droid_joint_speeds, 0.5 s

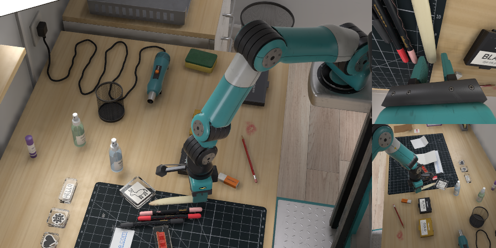R joints -42 57 101 0 22 23, 574 210 789, 0 0 -100, 33 -94 0, 32. Torso joints 694. Camera 460 1178 2189, 10 -65 -75, -99 -17 1

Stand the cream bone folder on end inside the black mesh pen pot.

[-0.01, 0.08, -0.09, 0.00, 0.00, 0.15, 0.66, 0.000]
